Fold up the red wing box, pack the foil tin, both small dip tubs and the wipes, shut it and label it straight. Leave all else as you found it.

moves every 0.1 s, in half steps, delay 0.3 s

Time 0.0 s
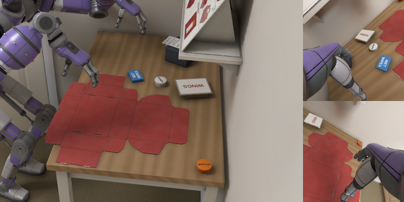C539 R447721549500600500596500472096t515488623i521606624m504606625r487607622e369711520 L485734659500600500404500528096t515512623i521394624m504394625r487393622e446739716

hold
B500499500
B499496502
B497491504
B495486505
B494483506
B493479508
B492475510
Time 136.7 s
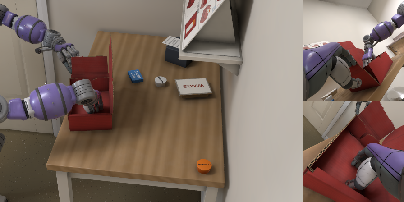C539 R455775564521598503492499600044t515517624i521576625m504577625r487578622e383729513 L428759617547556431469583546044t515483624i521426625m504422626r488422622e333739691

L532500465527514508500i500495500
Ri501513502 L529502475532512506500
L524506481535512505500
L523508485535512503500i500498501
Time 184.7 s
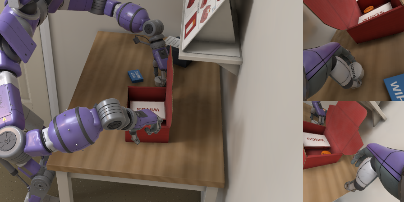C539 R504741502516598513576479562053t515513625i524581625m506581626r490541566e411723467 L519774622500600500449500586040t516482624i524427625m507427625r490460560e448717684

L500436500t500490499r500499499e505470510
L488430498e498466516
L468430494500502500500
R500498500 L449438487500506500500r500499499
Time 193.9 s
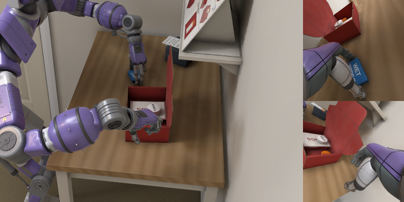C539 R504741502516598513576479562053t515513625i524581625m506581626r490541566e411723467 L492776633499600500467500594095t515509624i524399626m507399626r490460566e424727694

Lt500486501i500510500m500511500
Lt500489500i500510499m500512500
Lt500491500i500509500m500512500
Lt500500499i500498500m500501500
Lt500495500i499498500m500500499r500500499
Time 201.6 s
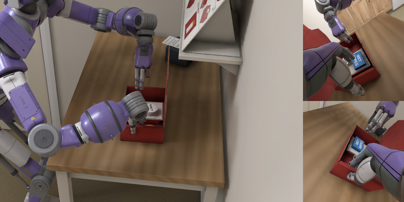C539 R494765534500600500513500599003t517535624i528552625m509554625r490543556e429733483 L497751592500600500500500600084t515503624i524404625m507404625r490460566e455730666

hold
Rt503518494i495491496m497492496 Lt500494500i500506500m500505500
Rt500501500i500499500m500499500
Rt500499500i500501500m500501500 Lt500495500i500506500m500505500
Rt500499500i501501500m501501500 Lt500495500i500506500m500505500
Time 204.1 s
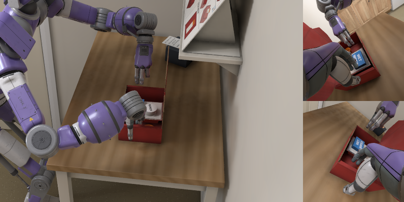C539 R493765535500600500514500599070t515504624i524589625m506589625r490540566e427733482 L497751592500600500500500600021t515474624i524438625m506437626r490460566e455729667

Lt500495500i500505500m500506500
Lt500495500i500505500m500506500
Lt500495500i500504500
Lt500495500
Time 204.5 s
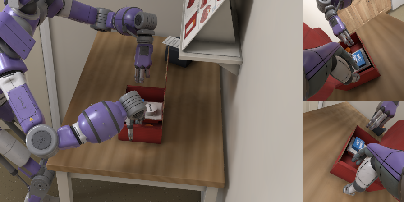C539 R493765535500600500514500599070t515504624i524589625m506589625r490540566e427733482 L497751592500600500500500600008t515467624i524445626m507445626r490460566e455729667

Lt500495500
Lt500495500
Lt500496499i499502499m500502499
Lt501489496i498506498m499505497r500500498
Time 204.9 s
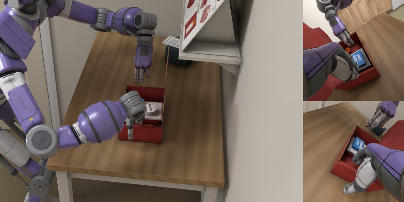C539 R493765535500600500514500599070t515504624i524589625m506589625r490540566e427733482 L497751592500600500500500600000t515461625i524449626m507450626r490460566e455729667

R500488500 Lt501488495i498506497m499506496r500500497
R500470500 Lt500496498i499503499m500502499r500500497
R500452500500502500500 Lt500498499i500502499r500500497
R501440503503504499500 Lr500500497
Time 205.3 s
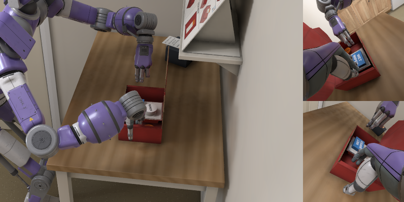C539 R493765535500600500514500599070t515504624i524589625m506589625r490540566e427733482 L497751592500600500500500600000t515458624i523450626m506450625r490460565e455729667

R502440507507510494500 L500508500r500499498
R503450514509518486500 L500520500
R506462519513524483500 L498530499
R507466522515526482500 L498532499500502500500
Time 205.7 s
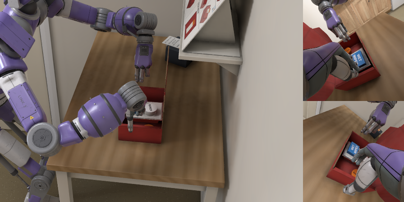C539 R493754535502600501516499599070t515504624i524589625m506589625r490540566e429730481 L497751592500600500500500600000t515459624i524450625m507450625r490460561e455729667

R505468521515526482500 L500532500
R505468521515526482500 L501532498
R507470522516528480500 L501540503
R509472522516528480500 L502552505t501491497i499502499m500501500r500500501
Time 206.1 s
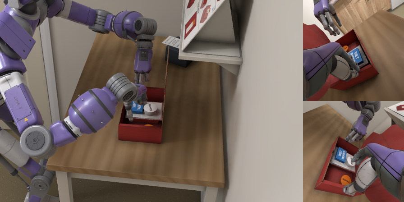C539 R494745540515598509533486593070t515504624i524589625m506589625r490540566e425730478 L497757592500600500501500600000t515459624i524450625m506451624r490459560e453732667

R510472523513526482500 L502556507t502480493i498506498m499504499
R513472522513526482500 Lt504471487i497509496m499508497r500499498
R505514493497492507500 L506504500500500500500i497509496m499508496
Li497510496m499510496r500499497
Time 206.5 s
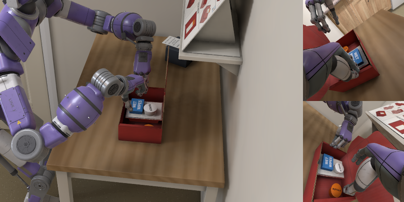C539 R495737545532594516548470582070t515504624i524589625m506589625r490540566e419733477 L497758591501600498501502600000t515461624i523454624m506454622r490459561e453733667

R503508493496492505500 Lr500499498
R498498499 Li496512494m499508495r500499498
Lt500490496i497503498m500499499r499500500
L500506500t501486495i496503498m500501499r500501501
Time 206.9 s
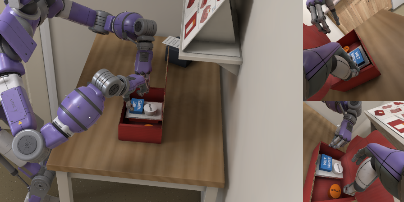C539 R496739545530594516548471583070t515504624i524589625m506589625r490540566e419733477 L498758591501600498501502600000t516457623i525452625m506455623r490458558e453732667

L500504500t503475488i494511495m500510495
L500502500i494515494r500500499
L500500500t502477488i494513494m498509495
R499496502503504497500 L497498501501500503500t502479489i494511495m499505496
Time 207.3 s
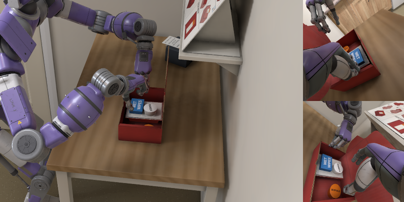C539 R496738544530594515548471583070t515504624i524589625m506589625r490540566e419733477 L498758591502600498501502600000t516456623i525451625m506454623r490458558e453732667

R501486509508514490500 L497492503503500503500t501493495i497502498m500494500r500501503
R501478513512522485500 L497490503t498513501i497487501m501481504r500502506
R501476513513526482500 L499494504502500501500t498523502i498481501m501477504r500502507
R501476515513526482500e479536522 Lm501478504r500501506
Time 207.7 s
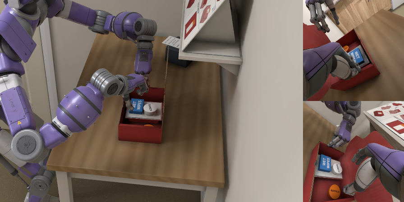C539 R496737545533593516549469581070t515504624i524589625m506589625r490540566e419733477 L497757591500600499501501600000t517454623i527452625m506457622r490458557e453732667

R501474515513526482500 Li499490499m499487500
R503476516513526482500 Li499495499m499494500
R503476516513526482500
R503474516513526482500
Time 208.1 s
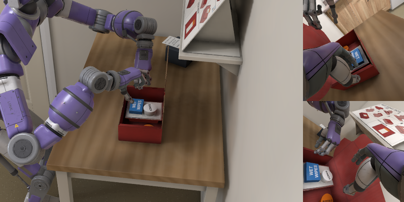C539 R497732548548586518558454567070t515504624i524589625m506589625r490540566e415739479 L497756592500600500501500600026t515474624i525433626m507434625r490460565e454731667

R503474516515526482500
R503476516513526482500
R503476516513526482500
R504476517513526482500
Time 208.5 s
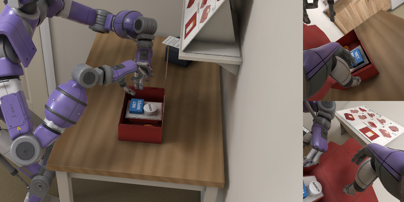C539 R498725551562577516563439549070t515504624i524589625m506589625r490540566e412748489 L497756592500600500501500600032t515477624i524430625m506430625r490460566e454731667

R509476516513526482500
R513476516513526482500
R520478516513526482500
R529480515512526481500e508514569
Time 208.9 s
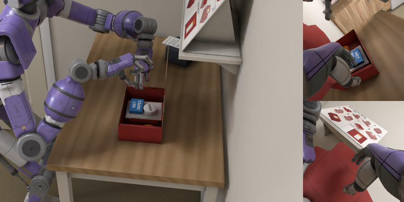C539 R500720555575566510561426529070t515504624i524589625m506589625r490540566e411758504 L497756592500600500501500600032t515477624i524430625m506430625r490460566e454731667

R541482516511526483500e524502545
R549482516513524483500e533494538 L501504498
R548486514510520485500e533492532 L500516500
R537490510507514488500e526492521 L500526500
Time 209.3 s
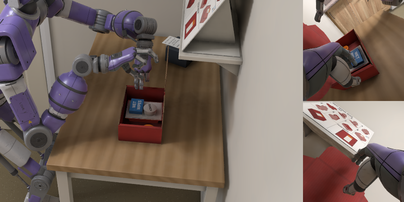C539 R505714558584554501554416509070t515504624i524589625m506589625r490540566e411764522 L497756592500600500501500600032t515477624i524430625m506430625r490460566e454731667

R518494504504506495500e514496509 L500528500
Re505498504 L498528499
L498526499
L500522500
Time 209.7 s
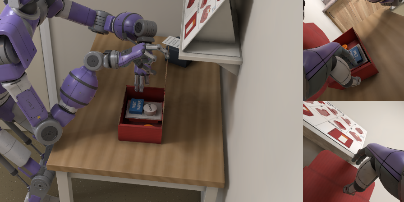C539 R514711561588546493546411497070t515504624i524589625m506589625r490540566e418762529 L497760592500600500501500600032t515477624i524429625m506430625r490460566e453732667

L500512500
hold
hold
hold
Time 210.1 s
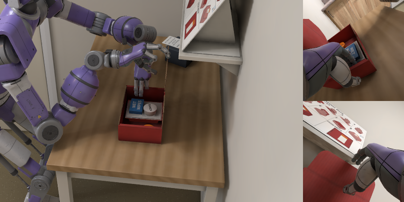C539 R515711561588547493546411496070t515504624i524589625m506589625r490540566e418762529 L497765592500600500501500600032t515477624i524429625m506430625r490460566e451734667

hold
R520502499e517490483 Lt500496500i500504500m500504500
R539504498e534482468 Lt500495500m500505500
R542510497e533480463 Li500504500m500505500
R535520498498500499500e522484464 Lt499496500i500504500m500505500
R522524498e511488466 Li500504500m500505500
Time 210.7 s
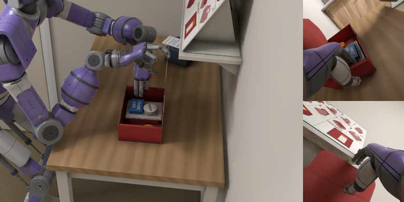C539 R516711560588547493546412496070t515504624i524589625m506589625r490540566e420761528 L497765592500600500501500600030t515476624i524430625m506431625r490460566e451735667

R511526498501498498500e501494470 Lt500497500i500504500m500505500
R504526500501498496500t500501500e492502482 Lt500497500i500504500m500505500
R503524499499500491500e482508496 Lt500496500i500504500m500501500
R504516500498500482500e474512505 Lt500496500i500504500
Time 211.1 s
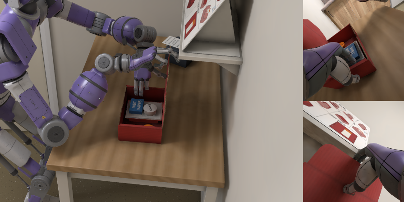C539 R524715560588546492546411497070t515504624i524589625m506589625r490540566e425758521 L497765592500600500501500600018t515470624i524436625m506438625r490460566e451735667

R506516500498500476500t500500501e471514508 Lt500496500i500505500m500499499
R504518500497500473500i500497501e474512505 Lt500496500i500501500
R501520498496500471500i500495501e475512503 Lt500496500i500499500
R491524501496500471500t500499500i499492501e472512500 Lt500496500
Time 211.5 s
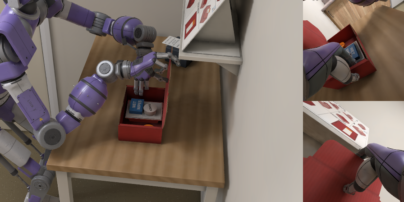C539 R524719560592539493539408497070t515505624i524592625m506589625r490540566e422759519 L497765592500600500501500600011t515466624i524441625m506439626r490460566e451735667

R480528503497500473500t499498500i499490501 Lt501492497i499507498m500504499
R473532503498500482500i499492502m500499501 Lt502483492i498514495m500509496r500500497
R471536504497500490500t500504500m500497500r500500499 Lt503475488i497517494m499513494
R469536503t501511500i499488502m500494500r500500497 Lr500500497
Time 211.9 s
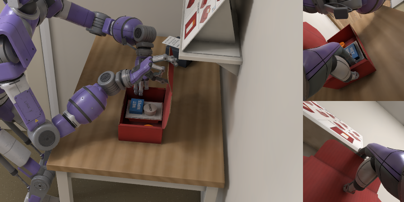C539 R524720560598519492519402498072t515506625i524597624m506589625r490540566e416761519 L497765592500600500501500600008t515463625i524440626m506439625r490460566e451735667

R469534503499500502500t501518499i499485502m500492499 Lr500500497
R471532502500500506500t500495499i500493500m500504500r500500501 L502500501
R471530502501500509500 Lr500499497
R471530502501500515500i501500500m500504500
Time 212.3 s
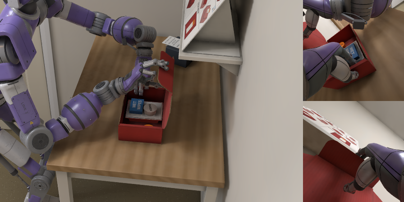C539 R517726560599510492510401499066t515509625i523595625m506586625r490540565e410763517 L497765592500600500501500600004t515461623i524443625m506441624r490460563e451735667

R473530503502500522500 Lr500499497
R482530502503502527500i500495500
R489528502502502529500i500493500m500496500
R494520500501500520500i500492501m500495501 Lr500499499
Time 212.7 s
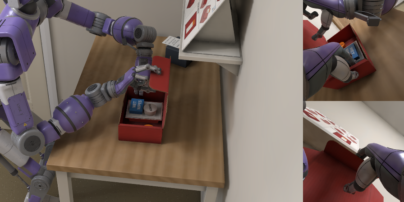C539 R510731561598517493517401499072t515506624i524593625m506593625r490540566e403764516 L497765592500600500501500600004t515461623i524443626m506441624r490459559e451735667

R498510499i500492501m500494500
Ri500492501m500494500
Rm500493500
Ri500492500
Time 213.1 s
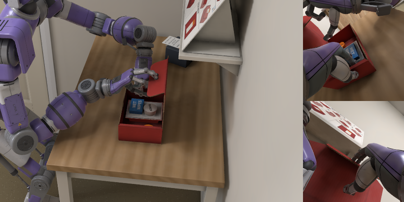C539 R507737561594533493533406497074t515504624i524592625m506593625r490540566e397766519 L497765592500600500501500600004t515461623i524443626m506441624r490458557e451735667

Rm500493500
hold
Ri499494501
Ri499495501m500494500
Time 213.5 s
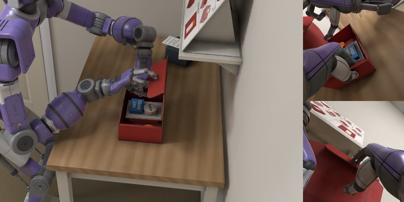C539 R506737561594533493533406497071t515504624i524590625m506591625r490540566e397766519 L497765592500600500501500600004t515461623i524443626m506441624r490458556e451735667

Rm500494500
Rm500494500
R503502499499500502500t500498501i499498500m500496500 Lt503481493i498511496m500508497r500499499
R502486501499500497500t500495500i499502500m499500500 Lt501494498i499504499m500503499r500499500
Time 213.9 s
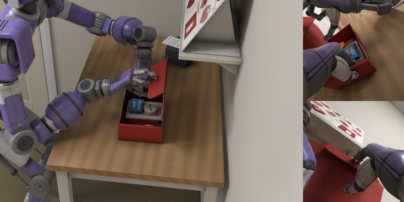C539 R506737561594533493533406497070t515504624i524588626m506590625r490540566e397766519 L497765592500600500501500600004t515461623i524443626m506441624r490458556e451735667

R500466500500502496500t500496500i500504500m500501500 Lt500501500i500499500m500499500r500501500
R494452498500502494500i500504500m500503500 Lt500501500i500499500r500501501
R485444494500500494500i500503500m500502500 Lt500501500i500498500m500498500
R471444487498500499500m500502499 Lt500502500i500498500m500498500
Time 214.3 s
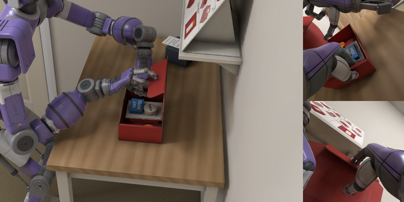C539 R507735561594532493532405498072t515502624i523589626m506589626r490540566e398766519 L497765592500600500501500600005t515462624i524443626m506441625r490457556e451735667

R460450476495498502500m500502499e494492466 L500496500t500507500i500493500m500494500r500500501
R462466458489494502500m500502500e487480427 L500476500t500512500i500489499m500489500r500501505
R471482442478490502500i500501499 L499454502498500499500t500516500i499485499m500484500r500502506
R480492435472488500500 L499444508493496491500t500518501i499484500m500482501r500501506
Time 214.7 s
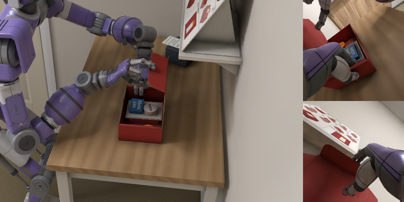C539 R503724560595529492529404498078t515500624i523593626m506592625r490540566e399766519 L497765592500600500501500600010t515464624i524440626m506438625r490458557e451735667

R486500435470486499500 L497444518490492481500t500518500i500483500m500482500r500501504
R489502438470486499500 L496456526486490475500t500518500i500483500m500483500r500500503
R490502436470486499500e462422402 L498464529483488472500t500514500i500488500
R499502440471486498500e468426420 L498470529483488472500m500495500
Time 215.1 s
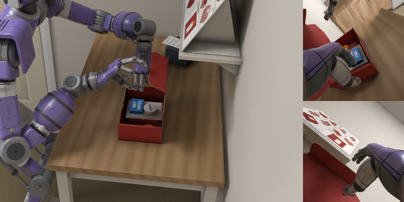C539 R497719548595529494530406514080t515499624i523594625m506594625r490540566e395758498 L497757592503600498500502600044t515481624i524424625m506421625r490460563e452732669

R512502445471486498500e480436441 L498472529483488472500m501500500
R531502452473488498500e501456464 L497472531483488470500m500501500
R548502458475490499500 L498472529483488470500m500501500
R558502466479490499500 L498472527483486472500
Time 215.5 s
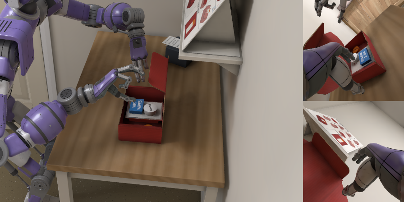C539 R495719535596527499526411539080t515499624i523594625m506594625r490540566e387742477 L497748598524596488493515599080t515500625i524406626m506405625r490460566e442732680

R563500470479490499500 L501472526483486472500
R561500474481490499500 L506474524483488470500
R557500474482492497500 L512474519483488470500
R552500477484492498500 L517472513483488470500
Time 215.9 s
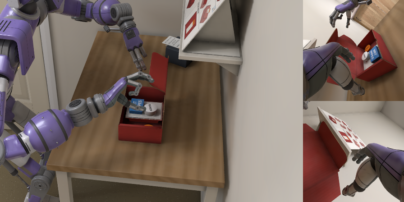C539 R504719526596526502520420557080t515499624i523594625m506594625r490540566e390736472 L498741604546586479488529595080t515501625i524406626m506406625r490460566e429731690

R539500483487494500500 L525472507485488473500e476520495
R521500491 L537474499485488473500e493532480
L547474490483488470500e504548461
R500502500500500500500 L553474484483488470500e513554449
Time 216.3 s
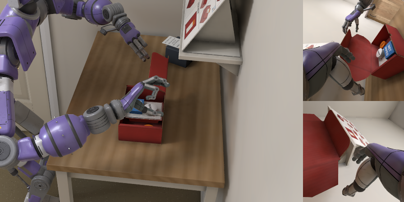C539 R517719520597525506514429569080t515499624i523594625m506594625r490540566e400738474 L501734608566570475488544589080t515501625i524406626m506406625r490460566e419732693

L558474481485488473500e519552443
L560474482485488473500e523548438
L558474481485488473500e524540441
R500500500 L549478482486488475500e522530448
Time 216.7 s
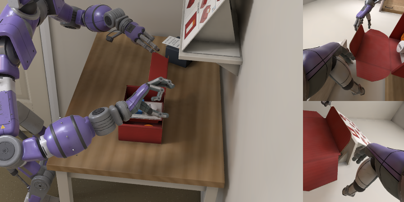C539 R520719519597525506513431571080t515499624i523594625m506594625r490540566e403738475 L511727607582551474491557582080t515501625i524406626m506406625r490460566e419741686

L540482485489490479500e518522458
L522490493493496489500e511512476
Le503504493
hold
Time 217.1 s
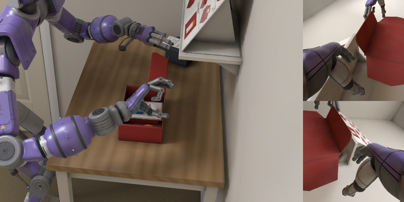C539 R520719519597525506514431571080t515499624i523594625m506594625r490540566e402738475 L524721603592531477496567574080t515501625i524406626m506406625r490460566e425749674

hold
R504510512499500502500 L501508485
R505518526 L502516473501500503500
R497518525502502505500 L495518473498498506500
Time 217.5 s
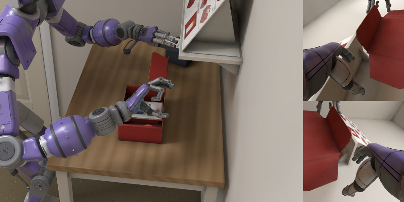C539 R520719519597525506513431571080t515499624i523594625m506594625r490540566e403738475 L527719602594526478498569572080t515501625i524406626m506406625r490460566e426751671

R488516521504502506500 L486518480497498507500
R478516518506502507500 L478516485497500507500e478520479
R476516519507502509500 L472516489495498509500e474520479
R475514521508502512500 L471514487492498514500e470526465
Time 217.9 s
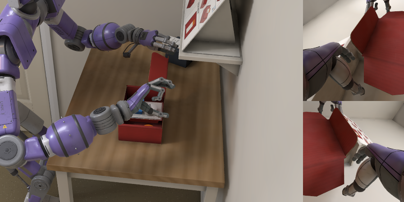C539 R520723523596527506515431571080t515499624i523594625m506594625r490540566e404736474 L527722598594528478496570572080t515501625i524406626m506406625r490460566e426754665

R475512521511502517500t505501501 L471512485491498518500t504499500
R476510523514502520500t509503502 L473512481490496520500t508497501
R479512528518502522500t513504502 L474512477489496524500t512495501
R481512533517500523500t517508503 L476512472488498525500t515493502
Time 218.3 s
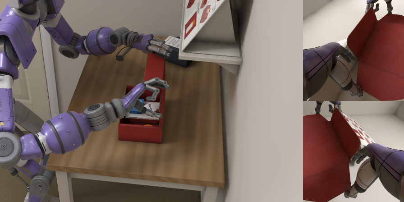C539 R515726527594533505521429567082t508497623i523594625m506594625r490540566e402730469 L521726595592534479490571569082t509503624i524406626m506406625r490460566e420759659

R487512536517500523500t518510503 L482512470488498525500t516492502
R492514533515500523500t514510502i501499501 L485514471490500526500t511493501
R492516533513498522500t509509501i502498501 L485516471491502524500t507494501
R489520530511496517500t504506500i503496501 L485520473493502519500i502502500
